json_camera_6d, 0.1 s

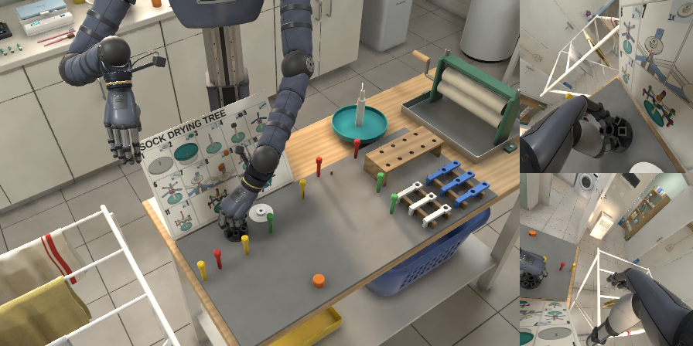R -303 -74 1212, 5 71 71, 12 70 -71, 96, tips 15 -12 123, 21 106 124, 4 106 125, -13 107 122, -28 104 102. L -69 140 1384, 5 71 70, 82 -43 37, 22, tips 15 -28 124, 24 -65 125, 7 -64 125, -9 -40 66, -21 -39 59. Base. Camera 1984, -5 -71 -71
{"right": {"position": [-0.303, -0.074, 1.212], "rotation": [0.992, -0.118, 0.046, 0.116, 0.699, -0.706], "gripper": 0.096, "thumb": [0.015, -0.012, 0.123], "index": [0.021, 0.106, 0.124], "middle": [0.004, 0.106, 0.125], "ring": [-0.013, 0.107, 0.122], "little": [-0.028, 0.104, 0.102]}, "left": {"position": [-0.069, 0.140, 1.384], "rotation": [-0.567, -0.558, 0.605, 0.822, -0.432, 0.371], "gripper": 0.022, "thumb": [0.015, -0.028, 0.124], "index": [0.024, -0.065, 0.125], "middle": [0.007, -0.064, 0.125], "ring": [-0.009, -0.040, 0.066], "little": [-0.021, -0.039, 0.059]}, "base": [0.000, 0.000, 0.000]}

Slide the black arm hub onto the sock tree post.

{"right": {"position": [-0.302, -0.074, 1.212], "rotation": [0.992, -0.118, 0.046, 0.116, 0.699, -0.706], "gripper": 0.096, "thumb": [0.015, -0.012, 0.123], "index": [0.021, 0.106, 0.124], "middle": [0.004, 0.106, 0.125], "ring": [-0.013, 0.107, 0.122], "little": [-0.028, 0.104, 0.102]}, "left": {"position": [-0.068, 0.140, 1.386], "rotation": [-0.567, -0.559, 0.605, 0.822, -0.434, 0.369], "gripper": 0.019, "thumb": [0.015, -0.031, 0.123], "index": [0.023, -0.062, 0.125], "middle": [0.007, -0.063, 0.125], "ring": [-0.010, -0.040, 0.065], "little": [-0.021, -0.039, 0.059]}, "base": [0.000, 0.000, 0.000]}
